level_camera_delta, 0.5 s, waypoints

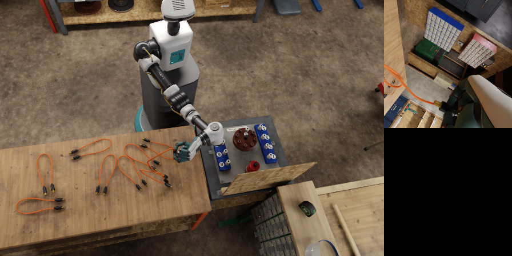R 31 1229 495, -99 16 7, -7 0 -100, 2, tips 16 35 105, 18 60 108, 6 45 63, -10 43 56, -22 42 51. Base. Camera 2387, 9 89 45, 100 -10 0

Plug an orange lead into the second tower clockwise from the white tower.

R500458500500500500498t504527481i508468471m500500500r500500500l500500500 B500500500
